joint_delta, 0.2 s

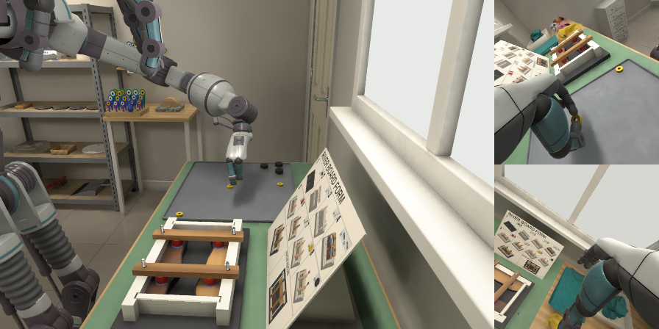R joints 74 94 -43 125 -96 76 -146, 498 -461 532, 0 0 -100, 100 0 0, 119, tips 21 -14 152, 30 130 154, 6 130 155. L joints 62 53 -74 93 100 -57 -64, 601 212 73, 0 1 -100, 0 100 1, 5, tips 24 -39 134, 27 -74 136, 9 -55 79. Torso joints 559. Base. Camera 699 -873 561, -5 93 -36, 100 5 -1

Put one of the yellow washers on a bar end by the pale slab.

R499500498500499498500500t500500500 L513462490514466508561495t501495498i501504498m500500500 B500500500
